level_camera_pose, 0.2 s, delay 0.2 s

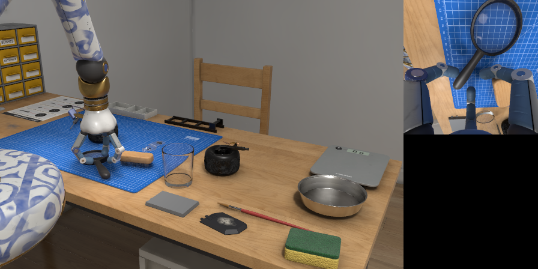R -261 450 1012, 1 100 5, 87 -3 49, 40, tips 0 -31 132, 22 13 131, -23 14 132. Camera 483, 0 35 94, 100 0 0
R435612503501600505587497549040t500500500i500500500m500500500

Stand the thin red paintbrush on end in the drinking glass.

R435611503501600505587497548046t500500501i504503501m497501501
